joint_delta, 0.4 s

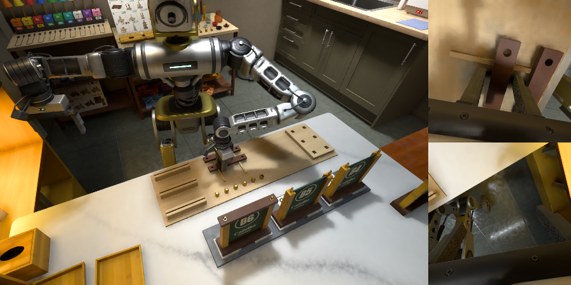R joints 109 103 -85 130 -78 110 -150, 249 -400 1032, 0 0 -100, 0 -100 0, 110. L joints 63 41 -102 129 -125 81 18, 265 120 777, 0 0 -100, -96 -26 0, 42. Torso joints 399. Base. Camera 854 4 1512, -70 10 -71, 16 99 -1

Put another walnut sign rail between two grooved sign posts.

L500500500500500500500473 B500500500
